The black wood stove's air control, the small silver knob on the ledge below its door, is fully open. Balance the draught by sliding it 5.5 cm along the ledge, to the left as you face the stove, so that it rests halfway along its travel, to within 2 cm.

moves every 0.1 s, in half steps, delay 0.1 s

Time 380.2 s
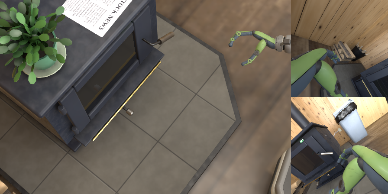C568 R572903455415535461457494590080t515489646i523583644m506584644e649798466 L524892275450534579581488557118t515527641i523390644m506390644e601788213

R378536417499530487500t500508499
R378536417499530487500t500506500
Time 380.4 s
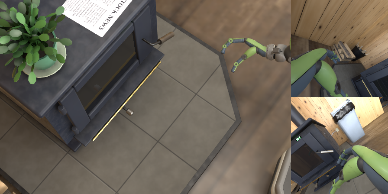C568 R563906449413538467463495593071t515496645i523582644m506582644e641802465 L524892275450534579581488557118t515527641i523390644m506390644e601788213

R380538416499530487500t500501500i500496499m500497499
R379538418499530487500t500510503i499491499m500495499
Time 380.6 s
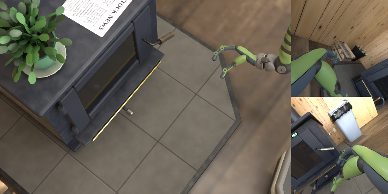C568 R553909443412540474471497596067t515499645i523580644m506581644e632807464 L524892275450534579581488557118t515527641i523390644m506390644e601788213

R379538418499530487500t500502501i500499500m500499500
R377538419499530487500t500501500i500503501m500502501
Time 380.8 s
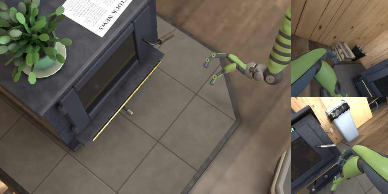C568 R544912437412543481478498598059t515503646i523575643m506578643e622812461 L524892275450534579581488557118t515527641i523390644m506390644e601788213

R376538420499528487500
R376540420499528487500e383574432
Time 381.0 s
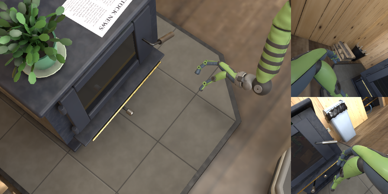C568 R534915431412546488486499599062t515502646i523579644m506580644e613817457 L524892275450534579581488557118t515527641i523390644m506390644e602788213

R374540421499530487500i500501500e389576427
R375542423497530488500e393578417
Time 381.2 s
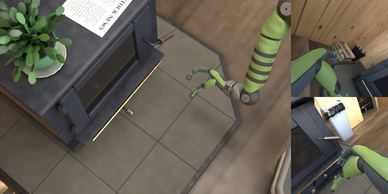C568 R527918427413548492491500600064t515501645i523580644m506581644e608820455 L524892275450534579581488557118t515527641i523390644m506390644e602788213

R373542424497530488500e398582412
R374542429498530489500e405580403
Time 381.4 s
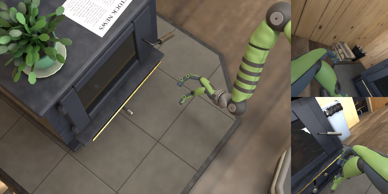C568 R514922420415552500501500600064t515501645i523580644m506581644e596829445 L524892275450534579581488557118t515527641i523390644m506390644e601788213

R376544432500528488500e413584398
R380544439500528488500e418580390
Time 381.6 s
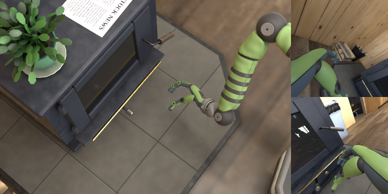C568 R504926415416554507509501600064t515501645i523580644m506581644e589835438 L524892275450534579581488557118t515527641i523390644m506390644e601788213

R385544448498526489500e430576390
R398542458498524489500e443570397
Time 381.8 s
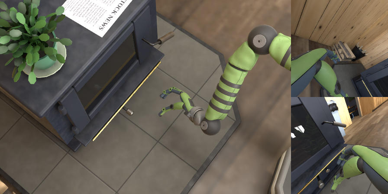C568 R495930411419557513516500599064t515501645i523580644m506581644e583841429 L524892275450534579581488557118t515527641i523390644m506390644e602788213

R412540469498520492500
R433534482499516494500
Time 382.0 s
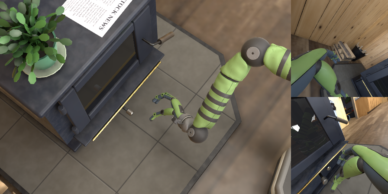C568 R487933408422560518522500597064t515501645i523580644m506581644e579846422 L524891275450534579581488557118t515527641i523390644m506390644e601788213

R453526491
R470516497501506497500
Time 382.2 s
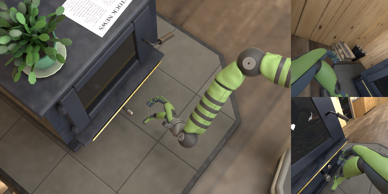C568 R482937407424561521527500596064t515501645i523580644m506581644e577850416 L524892275450534579581488557118t515527641i523390644m506390644e601788213

hold
hold
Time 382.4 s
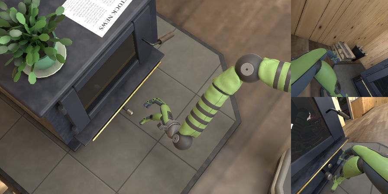C568 R479938407424561522528500596064t515501645i523580644m506581644e576851414 L524892275450534579581488557118t515527641i523390644m506390644e601788213

hold
hold
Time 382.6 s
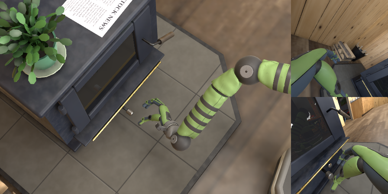C568 R479938407425562522528500596064t515501645i523580644m506581644e576852414 L524892275450534579581488557118t515527641i523390644m506390644e601788213

hold
hold
hold
R501496502
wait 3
R487506505t500502500i500496500m500496500
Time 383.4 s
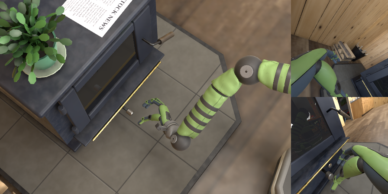C568 R479938407425562522528500596064t515501645i523580644m506581644e576851414 L524892275450534579581488557118t515527641i523390644m506390644e601788213

R472518512t500504501i500495500m500495500
R456532519i500495500m500495500
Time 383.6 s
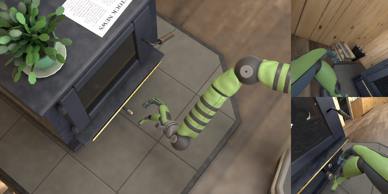C568 R479938407425562523528500596063t515501645i523580644m506580644e576852414 L524892275450534579581488557118t515527641i523390644m506390644e601788213

R444540524t500504501i500495500m500495500
R438542525t500503500i500494500m500495500
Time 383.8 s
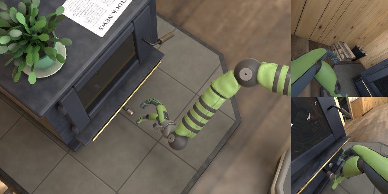C568 R476941408425562523528500596057t515504646i523576644m506576644e576854412 L524892275450534579581488557118t515527641i523390644m506390644e601788213

R441542526i500494500m500495500
R452534521t500503500i500494500m500495500
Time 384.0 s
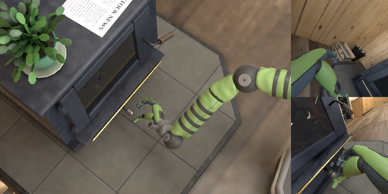C568 R470945411425562523528500596050t515506646i523571644m506572644e575860405 L524892275450534579581488557118t515527641i523390644m506390644e601788213

R465524516t500504500i500494500m500495500
R480512510t499504500i500494500m500495500
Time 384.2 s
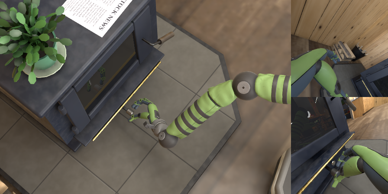C568 R466948413425562523528500596046t515508646i523568644m506569644e575864401 L524892275450534579581488557118t515527641i523390644m506390644e601788213

Rt499504500i500494500m500495500
Rt500505501i500499500m500495500
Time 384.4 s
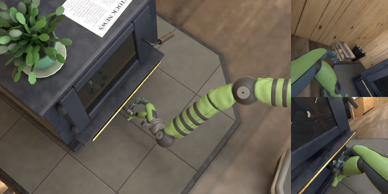C568 R464949413425562523528500596040t515510646i523565644m506566644e575865399 L524892275450534579581488557118t515527641i523390644m506390644e601788213

Rt500499500m500495500
Rt500499500m500495500
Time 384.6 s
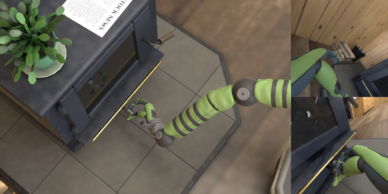C568 R464949413425562523528500596038t515511646i523564645m506564644e575865399 L524892275450534579581488557118t515527641i523390644m506390644e601788213

Rm500495500
Rm500495500
